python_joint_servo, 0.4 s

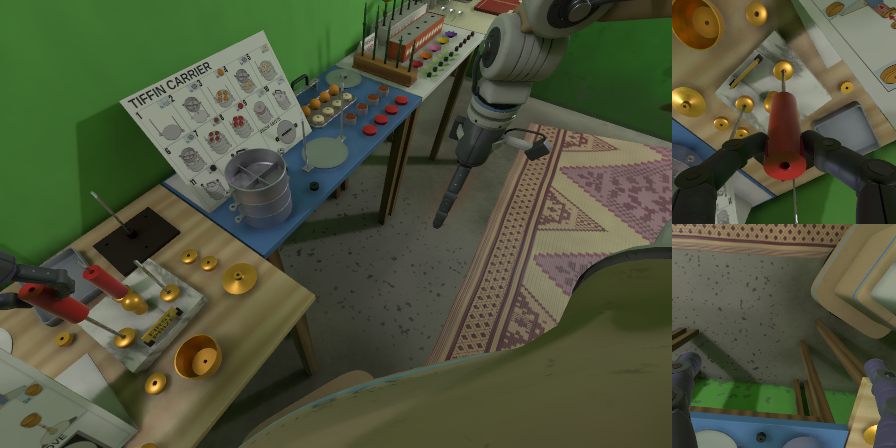R joints 133 62 -129 127 -78 14 30, 300 -386 229, 0 1 -100, -49 87 1, 126, tips 0 -74 146, 0 74 147. L joints 118 33 -114 114 -69 6 69, 412 231 238, 20 -4 -98, 17 99 0, 22, tips 0 20 146, 0 -19 146. Torso joints 513. Base. Camera 85 -36 623, 52 -28 -81, -48 -88 0
right.servo_j([2.318, 1.082, -2.254, 2.211, -1.360, 0.249, 0.524])
right.gripper.move(0.126)
right.move_thumb(0.000, -0.074, 0.146)
right.move_index(0.000, 0.074, 0.147)
left.servo_j([2.059, 0.581, -1.984, 1.986, -1.206, 0.106, 1.211])
left.gripper.move(0.022)
left.move_thumb(0.000, 0.020, 0.146)
left.move_index(0.000, -0.019, 0.146)
torso.move(0.513)
base.move(0.000, 0.000, 0.000)

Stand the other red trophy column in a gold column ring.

left.servo_j([1.935, 0.574, -2.020, 1.969, -1.147, -0.022, 1.193])
left.gripper.move(0.008)
left.move_thumb(0.000, 0.009, 0.142)
left.move_index(0.000, -0.002, 0.140)
